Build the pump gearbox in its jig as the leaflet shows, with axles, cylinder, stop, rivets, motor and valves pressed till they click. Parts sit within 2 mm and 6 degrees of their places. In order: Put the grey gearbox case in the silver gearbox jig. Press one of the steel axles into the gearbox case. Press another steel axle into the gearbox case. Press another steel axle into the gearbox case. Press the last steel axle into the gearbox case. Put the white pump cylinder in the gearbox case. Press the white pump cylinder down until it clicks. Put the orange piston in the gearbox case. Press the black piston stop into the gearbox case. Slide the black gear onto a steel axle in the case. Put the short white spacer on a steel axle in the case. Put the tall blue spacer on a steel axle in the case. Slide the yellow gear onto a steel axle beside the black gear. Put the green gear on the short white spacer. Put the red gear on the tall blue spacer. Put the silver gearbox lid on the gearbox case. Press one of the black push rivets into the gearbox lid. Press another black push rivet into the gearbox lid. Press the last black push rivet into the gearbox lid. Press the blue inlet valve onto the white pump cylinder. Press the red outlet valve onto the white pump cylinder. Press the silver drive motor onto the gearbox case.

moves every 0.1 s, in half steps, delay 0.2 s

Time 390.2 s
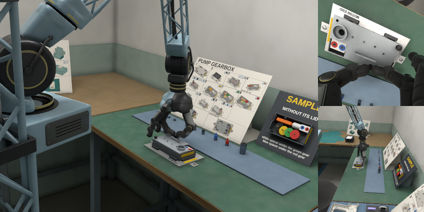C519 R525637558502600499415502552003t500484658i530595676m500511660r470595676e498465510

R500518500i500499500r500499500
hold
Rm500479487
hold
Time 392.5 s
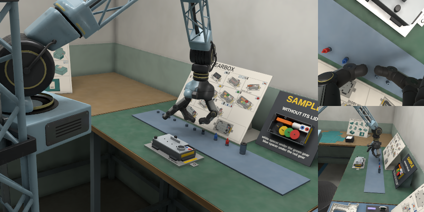C519 R549632584500600499406500534013t500481658i530624657m500517660r470622660e510478512

R515518517
hold
hold
R497500499
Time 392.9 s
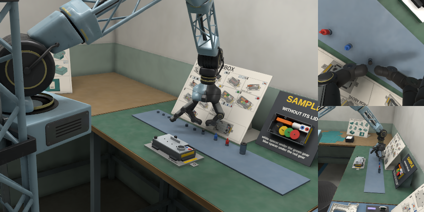C519 R555637591499600500404499529013t500481658i530624657m500517660r470622659e516489516

hold
hold
R501512502
R501526502
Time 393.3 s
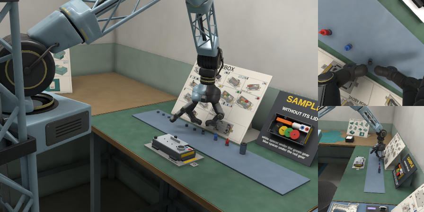C519 R555637591500600500404500529013t500481658i530624657m500517660r470622659e516488516

R501530502
R501524502
R500512500
R500504500
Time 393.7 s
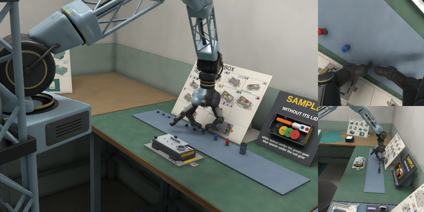C519 R555642592500600500404500529013t500481658i530624657m500517660r470622659e517491517

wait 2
Rt500504500m500497500r500503497
Rt500505500m500495500
Rt500505500
Rt500504500m500495500
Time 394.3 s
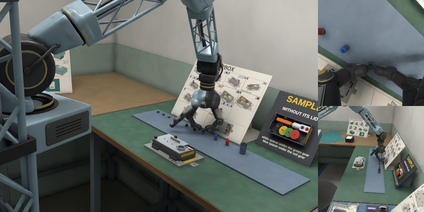C519 R555643592500600500404500530008t500483658i530624657m500515660r470621660e517492518

Rt500501500m500495500
Rt500500499m500499500
Rt500502498i500498502m500496498r500502498
Rt500504496i500493506m500493495r500498502
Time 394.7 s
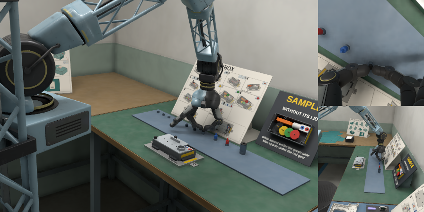C519 R555643592500600500404500530004t500485659i530624657m500512661r470621660e517492518

Rt500506496m500491494r500494505
Ri500492506r500492506
Rt500507497i500492506m500491495r500492506
Ri500492506r500494505
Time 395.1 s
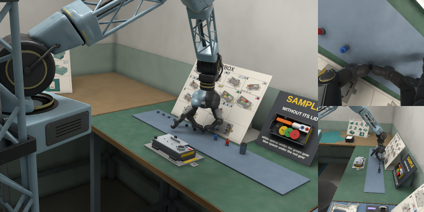C519 R555643592500600500404500530004t500484658i530619662m500511660r470617663e517492518

R500496500i500492505r500494504
R500490500i500492505r500496503
R499484498i500492505r500498501
R499480498i500492505
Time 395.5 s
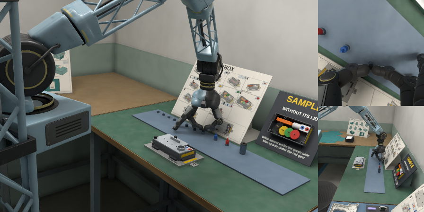C519 R555643592500600500404500530003t500485658i530609669m500512660r470608671e517492518

R496474491i500492504
R487462475
R477456449
R465462421i500496501
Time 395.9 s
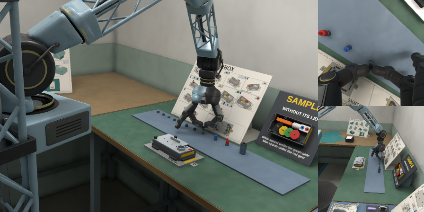C519 R554638590500600500404500530003t500485658i530599675m500512660r470603673e516489516

R457474405500498500500
R455480402
R454486400
R456492399
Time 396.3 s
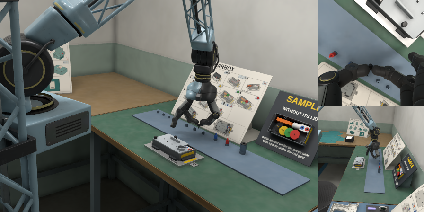C519 R547630573501600501404501529003t500485658i530594676m500512660r470603673e510476506

R454498400
R454500400
R454504400498498501500
R456508399
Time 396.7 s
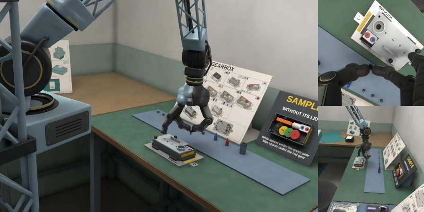C519 R537629552501600501404501529003t500485658i530594676m500512660r470603673e504465495

R462514414
R471520436499500503500
R483518462
R494510483
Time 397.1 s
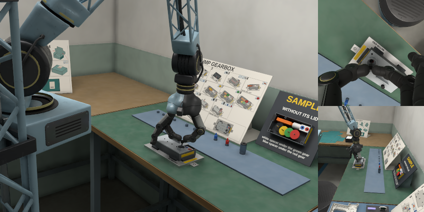C519 R528631532501600501404501528003t500485658i530594676m500512660r470603673e499458487

hold
hold
R501502502502500499500
R500506500507500496500
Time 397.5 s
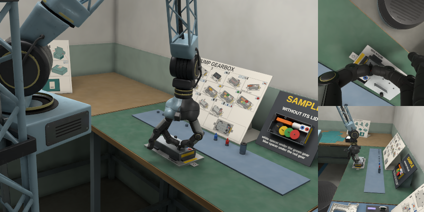C519 R526633528500600501404500528003t500485658i530594676m500512660r470603673e500458486

R500506500509500496500
R500504500
R500504500
R500504500
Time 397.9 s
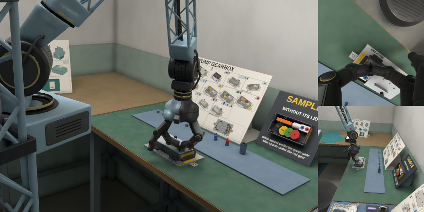C519 R527634529502600505404501528003t500485658i530594676m500512660r470603673e500458486

R500504500
R500504500
R500506500
R500508500
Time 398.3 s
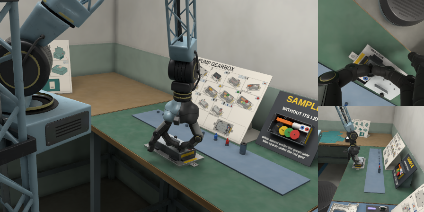C519 R527635529502600505404501528003t500485658i530594676m500512660r470603673e500459487

R500508500
R500506500
hold
hold
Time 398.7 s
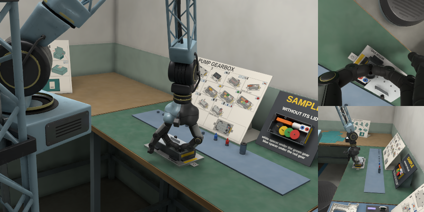C519 R527636529502600505404501528003t500485658i530594676m500512660r470603673e501460488

R500504500
R500510500t500510494i500503499m500485491r500506496
R500514500t500513492m500480487
R498516501i500501500
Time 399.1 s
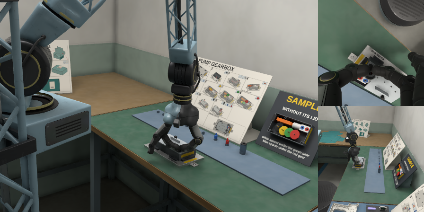C519 R527637529502600505404501528003t500485658i530594676m500512660r470603673e501460488

Rr500504497
R500514500i500498501
hold
hold
R500510500t500507497m500489495r500503498
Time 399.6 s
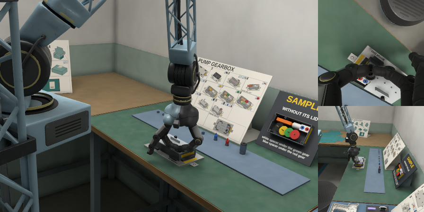C519 R527637529503600505404501528004t500485657i530595676m500512659r470602674e502460489

R498504501t500500501i500501500m500499500r500501499
R500502500t500499500m500500501
R500498500m500501500
Rt500498500m500502500
R500496500t500498500i500501499m500502500r500507496
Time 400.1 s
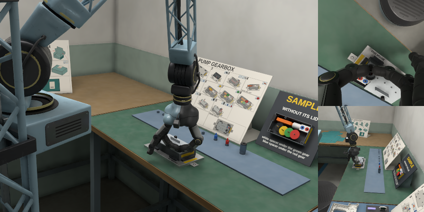C519 R527637529502600505404501528004t500485658i530596676m500512660r470598676e501460489

R498490501t500497500i500515492m500504500r500516490
R502482504i500520488r500521486
R513478516500496500500i500519487r500514490
R529476535498490501500t500499500i500514490r500513489
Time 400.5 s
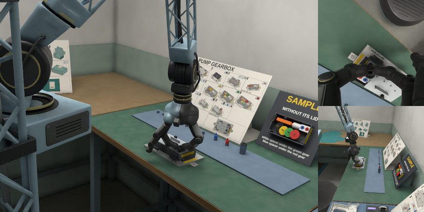C519 R527635529502600505404501528009t500482658i530604672m500515660r470606672e501460488

R545480554498486501500i500510492r500507494
R557486570498482501500i500507495r500508493
R561492577498482501500
R562496579498482501500i500503497
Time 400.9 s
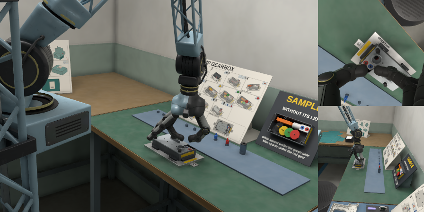C519 R534631538501600504402501520012t500481658i530622659m500517660r470621660e502460485

R562498579497480499500
R561500577497480499500
R561504577497482499500
R561508577499482498500
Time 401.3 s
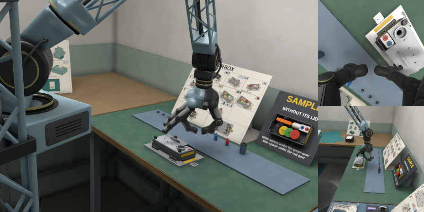C519 R547630554500600502400500505012t500481658i530624657m500517660r470624657e511469488

R559512578499480498500r500501500
R555516571499482498500
R543520555499488498500
R529522535499492498500
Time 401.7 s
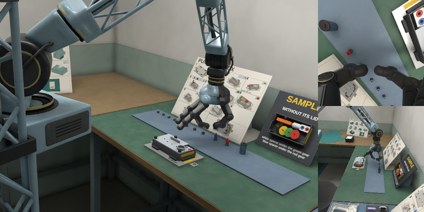C519 R562632573499600500401499489012t500481658i530625657m500517660r470625657e521485497

R513514516
R503506505
R500500500
hold
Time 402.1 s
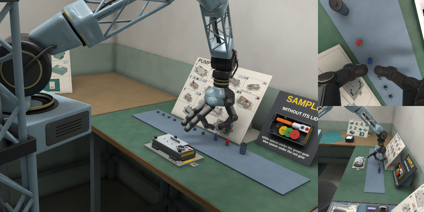C519 R566636577499600499401499485012t500481658i530625657m500517660r470625657e523490501

hold
R500514500
R501526502
R502530504
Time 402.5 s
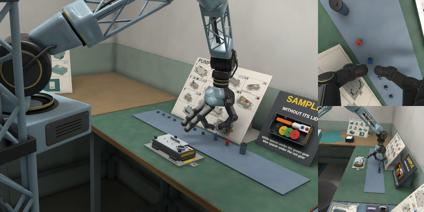C519 R566636578500600500401500486012t500481658i530625657m500517660r470625657e523490501

R501522502
R500514500
hold
hold
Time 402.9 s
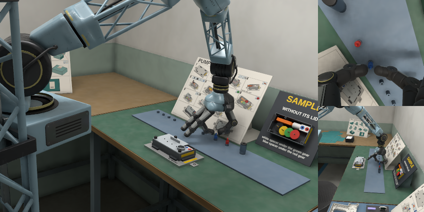C519 R566641578500600500401500486012t500481658i530625657m500517660r470625657e525494503

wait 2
Rt500502500m500499500
Rt500505500m500496500
hold
Rt500504500m500496500
Rt500504500m500495500
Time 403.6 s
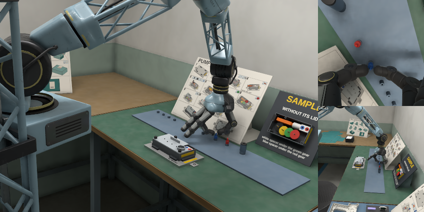C519 R566642578500600500401500486008t500484658i530625657m500515660r470625657e525494503

hold
Rt500504500m500495500
Rt500502498i500498502m500495497r500498502
Rt500505496i500493506m500489493r500493506
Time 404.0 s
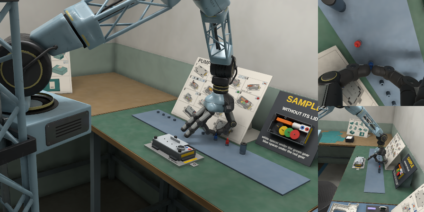C519 R566642578500600500401500486001t500487658i530625657m500511660r470625657e525494503

Rt500508493m500485489
Rt500508494i500492506m500486491r500492506
Rt500510494i500492506m500485491r500492506
Ri500492506r500492506
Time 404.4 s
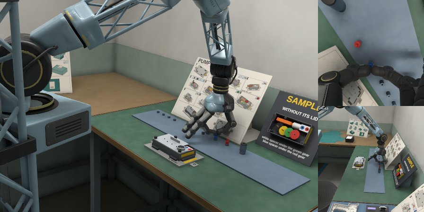C519 R566642578500600500401500486000t500488657i530619662m500509659r470619662e525494503

R500494500t500509495i500492505r500492505
R500488500i500492505r500492505
R497484499i500492505r500492505
R496480497i500492505r500492505
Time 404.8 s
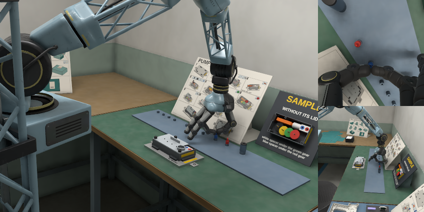C519 R566641578500600500401500486000t500488657i530609669m500510659r470609669e525494503

R490470489500498500500i500492505r500492504
R481460476500494500500
R462458454500492500500
R446466437500490500500i500499500r500496501e476442447
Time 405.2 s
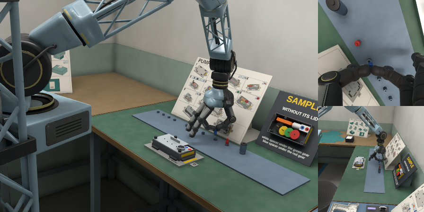C519 R564636576500600500401500484000t500488657i530600674m500510659r470599674e523490501

R437476428500488500500
R437486424499488503500
R436494425499488503500i500498501
R436498425498488501500
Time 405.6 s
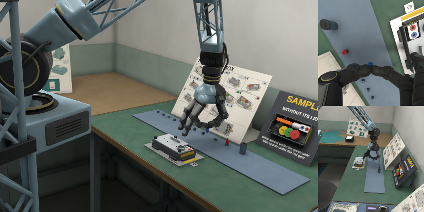C519 R553629563501600500403501477000t500488657i530598675m500510659r470595676e518478491

R437504427498488501500
R439510432499490503500
R454516447499492503500
R470520463
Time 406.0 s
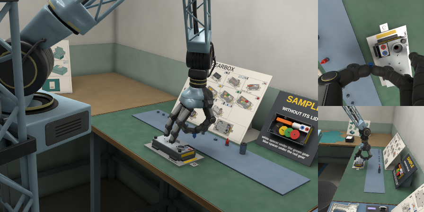C519 R539629547501600500405501468000t500488657i530596676m500510659r470594676e511468484

R487514482498498501500
R496506496
hold
hold
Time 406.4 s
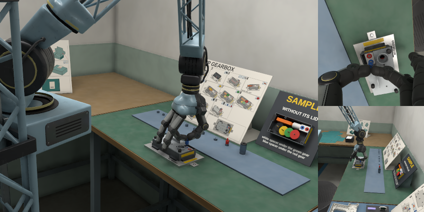C519 R533632540500600500406500465000t500488657i530596676m500510659r470594676e509466482

hold
R500504500
R499508503501500502500
R501508502
R500506500
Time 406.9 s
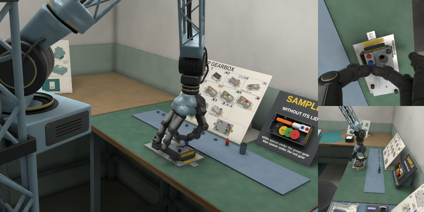C519 R533633540500600500406500465000t500488657i530596676m500510659r470594676e509466482

R500504500
R500504500
R500508500
R500512500
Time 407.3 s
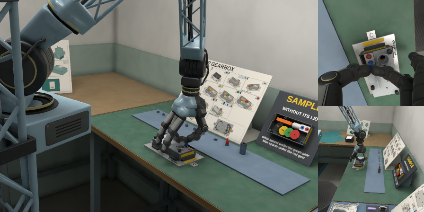C519 R533634541499600500406499465000t500488657i530596676m500510659r470594676e510467482

R500514500
R500516500
R500518500
R500520500
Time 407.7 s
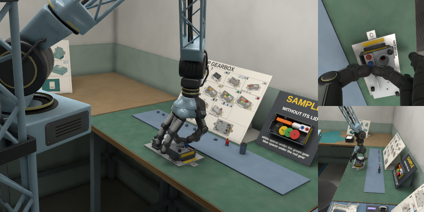C519 R533635541500600500406500465000t500488656i530596676m500510659r470594676e511468483

R499518498
hold
hold
R500508500500500500500t500505498m500491496
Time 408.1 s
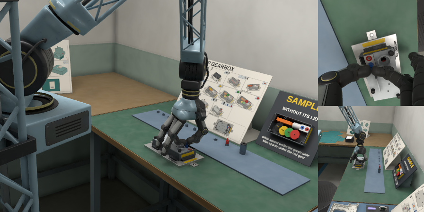C519 R533637541500600500406500465000t500488656i530596676m500510658r470594676e512469484

R500504500t500501500m500499500
R500502500t500499500m500501500
R500500500
R498498501t500498500m500501500
R498496501t500498500i500502499m500501500r500502499
R500490500t500496500m500503500
